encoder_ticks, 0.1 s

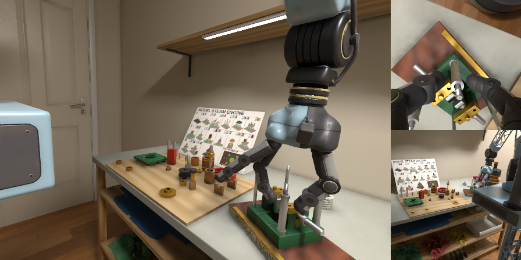R joints 52 32 25 124 -20 30 -116, 508 -252 925, -2 7 -100, -24 97 7, 28, tips 0 -27 176, 30 124 157, 0 25 178, -30 124 157. Torso joints 546. Camera 132 -349 1096, 73 66 -15, 68 -74 5
2640,2417,2333,3460,1818,2394,727,28,0,-27,176,30,124,157,0,25,178,-30,124,157,546

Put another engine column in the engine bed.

2663,2382,2359,3457,1842,2433,709,28,0,-27,176,30,124,157,0,25,178,-30,124,156,546
